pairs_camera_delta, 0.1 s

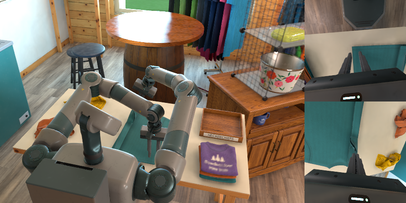R -98 25 1661, -40 70 58, -88 -47 -4, 3. L 7 270 1413, -2 83 55, -99 -11 12, 28. Base. Camera 1045, 2 -83 -55

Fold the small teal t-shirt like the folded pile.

R: position x=+26 y=+24 z=+8 rotation rx=-0.8 ry=+1.4 rz=-2.1 grip=+3 | L: position x=+0 y=+0 z=+0 | base forward=+0 left=+0 turn_left=+0.0
